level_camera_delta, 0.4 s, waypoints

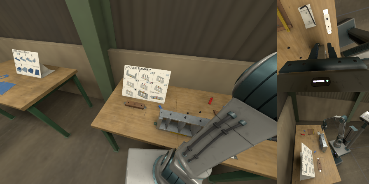R 502 509 196, 0 100 0, -41 0 -91, 29. Base. Camera 679, 0 69 72, 100 0 0

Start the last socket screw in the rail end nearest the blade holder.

R530530470500416499500
